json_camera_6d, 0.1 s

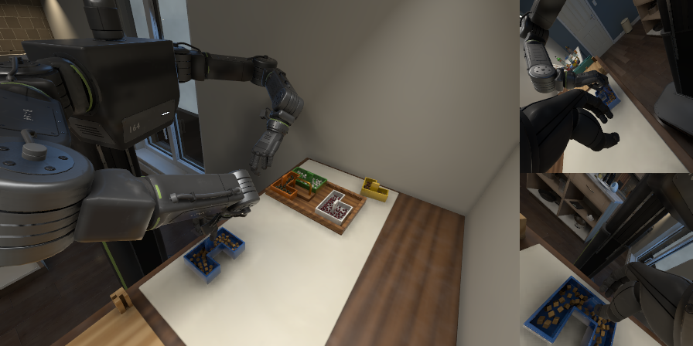R -132 154 587, -4 84 54, -78 -37 51, 20, tips 12 23 105, 20 56 105, 5 55 105, -8 33 55, -18 33 50. L 3 -12 691, -4 84 55, 61 -42 68, 24, tips 13 -21 104, 20 -57 105, 5 -57 105, -8 -34 55, -17 -32 50. Base. Camera 534, 4 -84 -54
{"right": {"position": [-0.132, 0.154, 0.587], "rotation": [-0.627, 0.399, -0.669, -0.778, -0.365, 0.511], "gripper": 0.020, "thumb": [0.012, 0.023, 0.105], "index": [0.020, 0.056, 0.105], "middle": [0.005, 0.055, 0.105], "ring": [-0.008, 0.033, 0.055], "little": [-0.018, 0.033, 0.050]}, "left": {"position": [0.003, -0.012, 0.691], "rotation": [-0.794, -0.358, 0.491, 0.607, -0.416, 0.678], "gripper": 0.024, "thumb": [0.013, -0.021, 0.104], "index": [0.020, -0.057, 0.105], "middle": [0.005, -0.057, 0.105], "ring": [-0.008, -0.034, 0.055], "little": [-0.017, -0.032, 0.050]}, "base": [0.000, 0.000, 0.000]}

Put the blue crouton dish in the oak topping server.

{"right": {"position": [-0.132, 0.172, 0.599], "rotation": [-0.623, 0.401, -0.671, -0.781, -0.360, 0.510], "gripper": 0.011, "thumb": [0.012, 0.029, 0.105], "index": [0.020, 0.051, 0.105], "middle": [0.005, 0.050, 0.105], "ring": [-0.009, 0.033, 0.056], "little": [-0.018, 0.034, 0.050]}, "left": {"position": [0.003, -0.012, 0.691], "rotation": [-0.794, -0.359, 0.491, 0.607, -0.416, 0.677], "gripper": 0.024, "thumb": [0.013, -0.021, 0.104], "index": [0.020, -0.057, 0.105], "middle": [0.005, -0.058, 0.105], "ring": [-0.008, -0.034, 0.055], "little": [-0.017, -0.032, 0.050]}, "base": [0.000, 0.000, 0.000]}
